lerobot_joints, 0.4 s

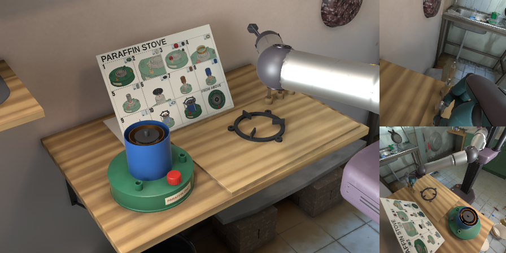R joints -21 94 -74 56 58 36 76, 771 -179 121, 42 2 -91, 5 -100 0, 0, tips 15 37 124, 16 59 125, 7 44 69, -10 40 61, -21 40 55. Torso joints 805. Base. Camera -318 747 868, 73 -40 -56, -51 -86 -4
{"j1.pos": -20.7, "j2.pos": 93.7, "j3.pos": -73.8, "j4.pos": 56.5, "j5.pos": 57.9, "j6.pos": 36.0, "j7.pos": 75.9, "grip.pos": 0, "thumb_x.pos": 15.0, "thumb_y.pos": 37.1, "thumb_z.pos": 123.8, "index_x.pos": 16.1, "index_y.pos": 58.8, "index_z.pos": 125.4, "middle_x.pos": 6.6, "middle_y.pos": 43.6, "middle_z.pos": 69.3, "ring_x.pos": -9.5, "ring_y.pos": 40.1, "ring_z.pos": 61.1, "little_x.pos": -20.8, "little_y.pos": 39.9, "little_z.pos": 55.2, "t1.pos": 805.3, "forward.pos": 0.0, "left.pos": 0.0, "turn_left.pos": 0.0}

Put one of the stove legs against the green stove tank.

{"j1.pos": -27.1, "j2.pos": 86.7, "j3.pos": -73.9, "j4.pos": 63.9, "j5.pos": 58.7, "j6.pos": 36.8, "j7.pos": 68.2, "grip.pos": 0, "thumb_x.pos": 16.1, "thumb_y.pos": 47.4, "thumb_z.pos": 120.7, "index_x.pos": 17.7, "index_y.pos": 48.3, "index_z.pos": 122.0, "middle_x.pos": 6.6, "middle_y.pos": 43.6, "middle_z.pos": 64.9, "ring_x.pos": -9.5, "ring_y.pos": 40.6, "ring_z.pos": 57.7, "little_x.pos": -21.1, "little_y.pos": 40.7, "little_z.pos": 52.3, "t1.pos": 804.5, "forward.pos": 0.0, "left.pos": 0.0, "turn_left.pos": 0.0}
